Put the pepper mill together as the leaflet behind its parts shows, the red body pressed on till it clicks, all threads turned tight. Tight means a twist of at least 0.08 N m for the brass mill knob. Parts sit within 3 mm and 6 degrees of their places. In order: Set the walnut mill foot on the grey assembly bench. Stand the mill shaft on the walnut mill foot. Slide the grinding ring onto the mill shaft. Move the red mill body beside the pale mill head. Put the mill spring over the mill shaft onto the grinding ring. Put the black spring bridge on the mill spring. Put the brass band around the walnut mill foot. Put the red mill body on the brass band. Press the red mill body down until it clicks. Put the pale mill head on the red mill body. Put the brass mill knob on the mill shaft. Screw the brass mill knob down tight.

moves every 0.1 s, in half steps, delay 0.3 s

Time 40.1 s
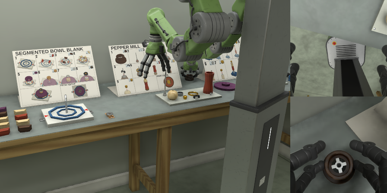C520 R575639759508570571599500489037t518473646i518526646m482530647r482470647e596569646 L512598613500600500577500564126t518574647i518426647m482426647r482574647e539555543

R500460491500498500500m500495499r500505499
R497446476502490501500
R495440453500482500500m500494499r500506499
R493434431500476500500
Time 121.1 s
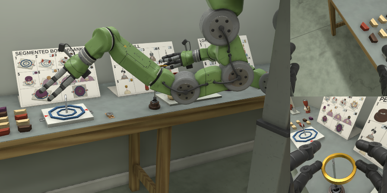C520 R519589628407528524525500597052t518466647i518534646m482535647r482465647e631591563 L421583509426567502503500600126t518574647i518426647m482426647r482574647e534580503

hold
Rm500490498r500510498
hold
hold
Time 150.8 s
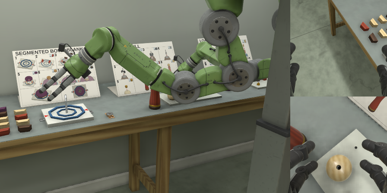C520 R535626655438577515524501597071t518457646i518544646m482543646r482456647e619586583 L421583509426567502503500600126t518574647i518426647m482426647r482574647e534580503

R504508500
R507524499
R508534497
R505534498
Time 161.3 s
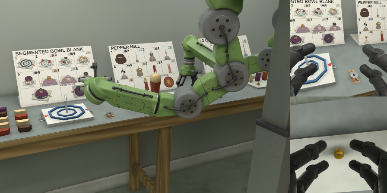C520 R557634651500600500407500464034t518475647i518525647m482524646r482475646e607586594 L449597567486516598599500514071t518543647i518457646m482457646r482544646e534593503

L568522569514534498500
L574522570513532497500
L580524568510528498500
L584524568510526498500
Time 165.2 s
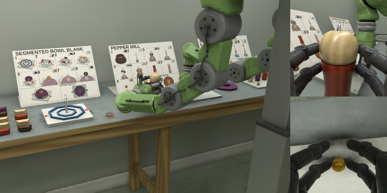C520 R557643651500600500407500464021t518481647i518519647m482519646r482481646e607589593 L513615628556486582583500444053t518534647i518465647m482468646r482532646e530596527

Rt500516493i500477489m500475489r500525489 Lt500468487i500547478m500542480r500459481
Rt500508497i500488494m500479491r500522491 Lt500470489i500544481m500539483r500462483
Rt500492504i500512505m500500501r500500501 Lt500472490i500542483m500538484r500464485
Lt500473491i500541484m500537485r500465486
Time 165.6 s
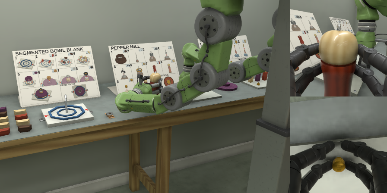C520 R557643651500600500407500464001t518490644i518507643m482516646r482484646e607589593 L513615628556486582583500444049t518532646i518467646m482470646r482529645e530596527

Rr500501501 Lm500536485r500466486
Lt500474491i500540484m500535486
Rm500498500r500503500
hold
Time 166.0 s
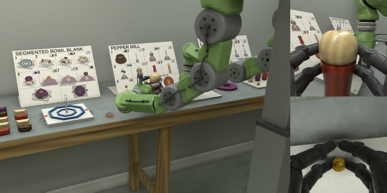C520 R557643651500600500407500464008t518487646i518511645m482517647r482482647e607589593 L513615628556486582583500444049t518532646i518466646m482470646r482529646e530596527

Rm500497500r500504499 L500498496
hold
Rm500497499
Rr500505498
Rm500496499
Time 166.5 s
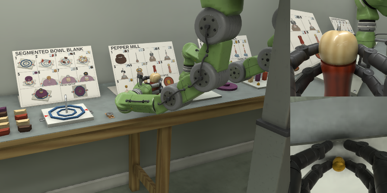C520 R557643651500600500407500464015t518485647i518515646m482517648r482483648e607589593 L513615628556486582583500444049t518532646i518467646m482470646r482529646e530596527

R501488498m500496499
R501470498m500496498r500505498 L501500498
R501448498 L501502498
R501432498m500495498r500505498 L501504498
R489424490 L503504499500500500500
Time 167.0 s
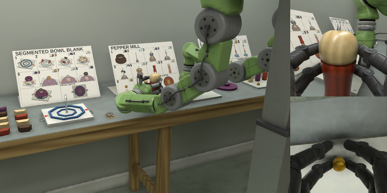C520 R557641651500600500407500464015t518485647i518515646m482517647r482483647e607589593 L513615628556486582583500444049t518532646i518467646m482470646r482529646e530596527

R472420481m500494498r500505498
R453418469 L501504498
R439418462
R431424455m500493498r500506498e457430496 Le499502502
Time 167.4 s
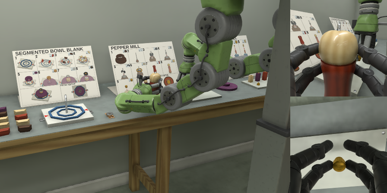C520 R556628650499600501407500464015t518485647i518515646m482517647r482484647e606585593 L513615628556486582583500444049t518532646i518467646m482470646r482529646e530596527

R429426454e456424493 Le499504502
R427430453e475456496 Le496494503
R427430453m500493498
R426430452
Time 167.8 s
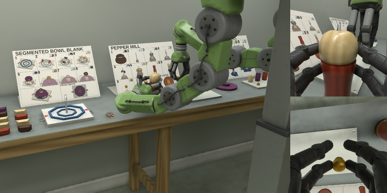C520 R541610641500600501407500464015t518485647i518515646m482517647r482483647e597569592 L512615628556486582583500444049t519532646i518467646m482470646r482529646e530596527

R426430451m500492498r500507498
R432442453
R440456460
R457478471m500492497
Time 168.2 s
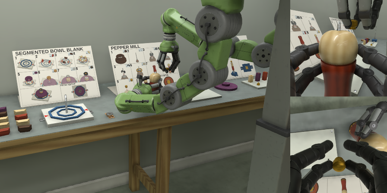C520 R527598632500600501407500464015t518485647i518515646m482517647r482483647e589561591 L512615628556486582583500444049t519532646i518467646m482470646r482529646e530596527

R475502483
R490514493r500508498
Rm500492497
Rr500509497
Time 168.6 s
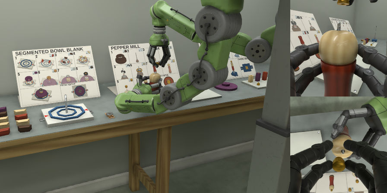C520 R516591625500600500407500464015t518485647i518515646m482516647r482483647e580551589 L512615628556486582583500444049t519532646i518467646m482470646r482529646e530596527

hold
hold
hold
R504500500500484500500r500509497
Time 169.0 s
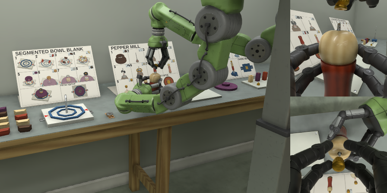C520 R515592624500600500407500464015t518485647i518515646m482516647r482483647e580552589 L512615628556486582583500444049t519532646i518467646m482470646r482529646e530596527

R508502502500464500500r500510496e504492500 Le497502501
R509506505500444500500e507492504
R511506506500430500500e506498505
R512508508500422500500m500491497e504508505
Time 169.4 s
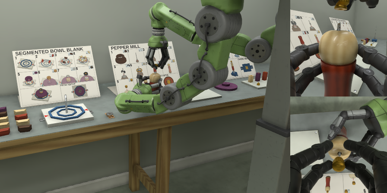C520 R515593625500600500412500453015t518485647i518515646m482516647r482483647e580552589 L512615628556486582583500444049t519532646i518467646m482470646r482529646e530596527

R509508509500418500500e503508506
R506508510500418500500e500508504
R506506510500418500500r500510497e499508506 Li500541483r500466487e496496503
R504508509500426500500m500490496e499508506
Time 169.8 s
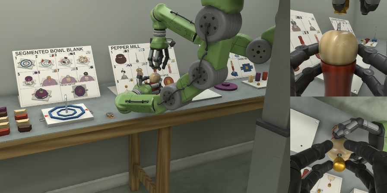C520 R517594626500600500441500419015t518485647i518515646m482517647r482484647e581552589 L512615628556486582583500444049t519532646i518467646m482470646r482529646e530596527

R503506508500438500500
R503508506500458500500
R503508504502476501500
R502510501m500490497
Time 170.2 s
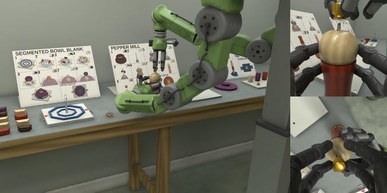C520 R517596628500600500498500400015t518485647i518515646m482516647r482484647e581554590 L512615628556486582583500444049t519532646i518467646m482470646r482529646e530596527

R503510499r500511496
R503506499
hold
Rm500489496
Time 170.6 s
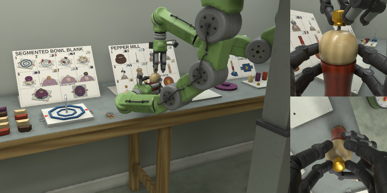C520 R517598629500600500508500400015t518485647i518515646m482516647r482484647e581556591 L512615628556486582583500444049t519532646i518467646m482470646r482529646e530596527

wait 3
Rr500512496
hold
hold
R505500496500522500500r500512495
R504500493500548500500
R500500487500576500500
R497500485500598500500 Lt500472491i500542482m500536485r500465486
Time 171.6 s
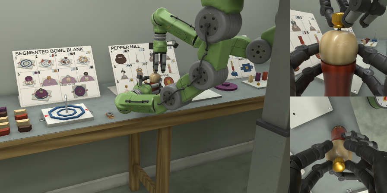C520 R517599629500600500503500400015t518485647i518515646m482516647r482484647e582556590 L512615628556486582583500444049t519532646i518467646m482471646r482529646e530596527

R495500484500610500500
R492500485499612502500m500489496
R490500488499612502500m500488496e495480497
R488500492500612500500r500513496e489486499
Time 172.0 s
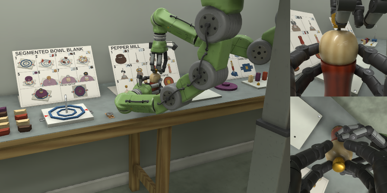C520 R516599626500600501442501418015t518485647i518515646m482516647r482484646e582553588 L512615628556486582583500444049t519532646i518467646m482471646r482529646e530596527

R488500494500612500500e486490502
R486500497499612502500e487494504
R487500500499612502500e487494504
R487500504499612502500e486492506
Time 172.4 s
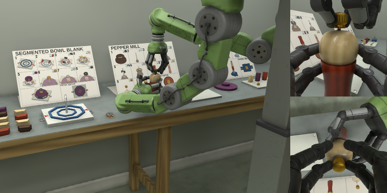C520 R514599624500600501401500485015t518485647i518516646m482516647r482484647e581549588 L512615628556486582583500444049t519532646i518467646m482471646r482529646e530596527

R487500507500612500500e485492508
R488500510500612500500m500487496e486496511 Le499502502
R492500512499612502500e488494510
R494500515499614502500e491498513 Le496494503
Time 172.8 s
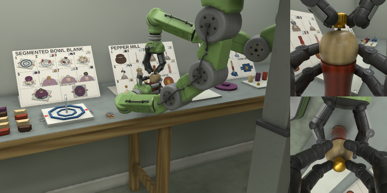C520 R510599625500600500420500561015t518485647i518516646m482517647r482484647e578547589 L512615628556486582583500444049t519532646i518467646m482471646r482529646e530596527

R498500517499614502500e494496512
R502500517500612500500m500486495e497496510
R505500516502612501500e500498509
R508500515502608501500m500486495e501500507
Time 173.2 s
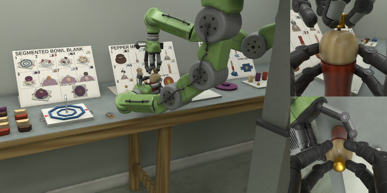C520 R508599628500600500488500599015t518485647i518516646m482517647r482484647e576546591 L512615628556486582583500444049t519532646i518467646m482471646r482529646e530596527

R510500512500590500500e503498506
R509500509500566500500t500497500i500503500m500488495r500509496
R505500503500536500500t500492500i500508500m500495496r500503496
R504500500t500492500i500508500m500497496r500501496
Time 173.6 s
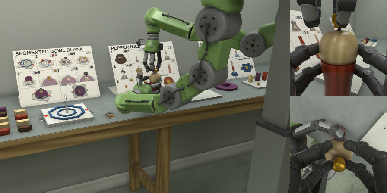C520 R509599631500600500553500585015t518485647i518516646m482517647r482484647e576546592 L512615628556486582583500444049t519532646i518467646m482471646r482529646e530596527

Rm500498497r500501497
Rm500499499r500500499
Rm500501500r500499500
Rm500502500r500498500
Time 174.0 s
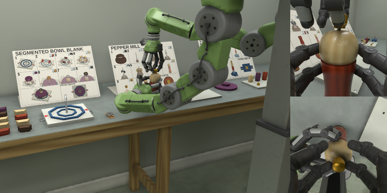C520 R510599632501600500571500570031t518476647i518523647m482517644r482482644e576545593 L512615628556486582583500444049t519532646i518467646m482471646r482529646e530595527

Rm500503501r500497501
Rm500504501r500496502
Rm500505502r500496502
hold
R503498499500496500500
R499498497502476501500
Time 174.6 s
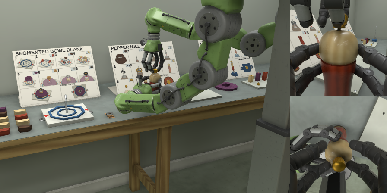C520 R510599632500600500571500571032t518476647i518524647m482522646r482478646e576545593 L512615628556486582583500444049t519532646i518467646m482471646r482529646e530595527

R497498494501452503500
R497500487500420500500
R498500483500396500500
R498500481500386500500e494526495 Le497498501
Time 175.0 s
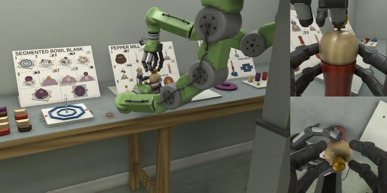C520 R509599631500600501562500578032t518476647i518524647m482523647r482477646e576545593 L512615628556486582583500444049t519532646i518467646m482471646r482529646e530595527

R503500481500382500500e496530495
R506498483500382500500
R510498485500382500500
R514498487501384498500
